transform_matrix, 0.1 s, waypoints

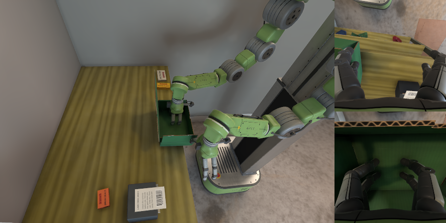R 521 -44 798, 1 0 -100, 3 100 0, 46, tips 19 -31 147, 18 30 147, -18 30 146, -18 -32 147. L 453 244 882, 0 0 -100, -10 100 0, 126, tips 18 90 135, 18 -86 140, -18 -84 141, -18 86 139. Base. Camera 679 528 1546, -13 -64 -76, -99 12 7
right matrix: -0.999 0.032 0.008 0.521 0.032 0.999 0.005 -0.044 -0.008 0.005 -1.000 0.798; gripper: 0.046; thumb: 0.019 -0.031 0.147; index: 0.018 0.030 0.147; middle: -0.018 0.030 0.146; ring: -0.018 -0.032 0.147
left matrix: -0.995 -0.097 -0.001 0.453 -0.097 0.995 0.003 0.244 0.000 0.003 -1.000 0.882; gripper: 0.126; thumb: 0.018 0.090 0.135; index: 0.018 -0.086 0.140; middle: -0.018 -0.084 0.141; ring: -0.018 0.086 0.139
base: 0.000 0.000 0.000

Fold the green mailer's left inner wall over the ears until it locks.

right matrix: -0.999 0.032 0.001 0.515 0.032 0.999 -0.001 -0.049 -0.001 -0.001 -1.000 0.779; thumb: 0.018 -0.032 0.148; index: 0.018 0.029 0.148; ring: -0.018 -0.039 0.149
left matrix: -0.985 0.173 -0.002 0.492 0.173 0.985 -0.001 0.222 0.002 -0.002 -1.000 0.899; thumb: 0.018 0.089 0.137; index: 0.018 -0.089 0.137; middle: -0.018 -0.091 0.135; ring: -0.018 0.089 0.136
